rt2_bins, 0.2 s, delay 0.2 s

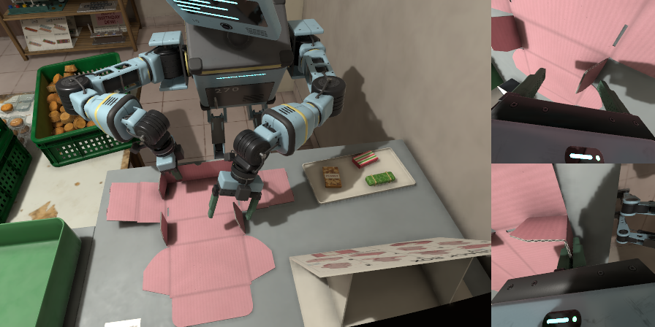R 485 -238 38, 0 14 -99, -100 -4 -1, 3. L 664 -88 61, 33 -34 -88, -4 93 -37, 99. Base. Camera 1121 -85 808, -64 6 -76, 12 99 -2

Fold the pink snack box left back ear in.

0 128 128 128 128 128 128 245 131 136 121 127 134 125 38 128 128 128
